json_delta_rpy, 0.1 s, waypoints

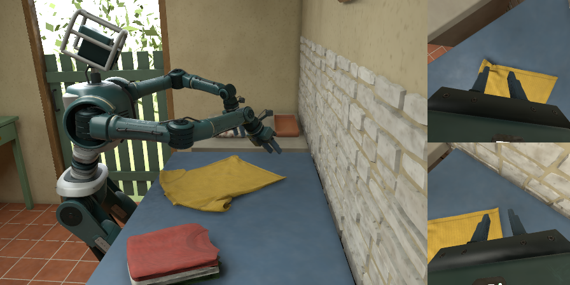R 710 -64 940, 60 19 -78, 54 -82 21, 40. L 601 193 938, 25 7 -97, 57 -82 8, 40. Base. Camera 409 -1421 1449, 4 95 -32, 100 -6 -4

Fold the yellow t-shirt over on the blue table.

{"right": {"position": {"x": -32.5, "y": -16.7, "z": 29.6}, "rotation": {"roll": -3.1, "pitch": 4.9, "yaw": 1.4}}, "left": {"position": {"x": 5.0, "y": -17.3, "z": 25.0}, "rotation": {"roll": 0.8, "pitch": 0.0, "yaw": 0.1}}, "base": {"forward": 0.3, "left": 0.2, "turn_left": 0.0}}
